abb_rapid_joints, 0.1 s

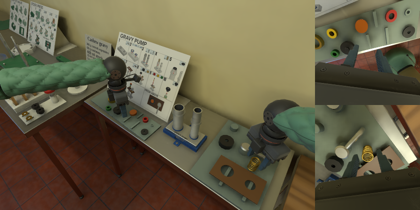R joints -42 114 21 100 104 -64 81, 702 -620 62, 0 0 -100, -88 -48 0, 46. L joints 87 13 -91 77 87 -87 3, 866 -108 68, 0 0 -100, -87 -49 0, 44. Torso joints 588. Base. Camera 310 -368 637, 72 14 -68, 16 -99 -3
T_ROB_R: MoveAbsJ [-41.9,113.7,20.9,100.0,104.3,-64.1,80.6], vmax, fine, tool0;
T_ROB_R: g_MoveTo 45.6;
T_ROB_L: MoveAbsJ [86.9,13.2,-91.1,77.3,86.9,-87.0,3.4], vmax, fine, tool0;
T_ROB_L: g_MoveTo 44.1;
Set_torso [588.2];
Set_base [0.0,0.0,0.0];

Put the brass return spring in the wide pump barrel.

T_ROB_R: MoveAbsJ [-42.0,113.8,20.8,100.0,104.2,-64.0,80.7], vmax, fine, tool0;
T_ROB_L: MoveAbsJ [86.8,13.2,-91.1,77.3,86.9,-87.0,3.3], vmax, fine, tool0;
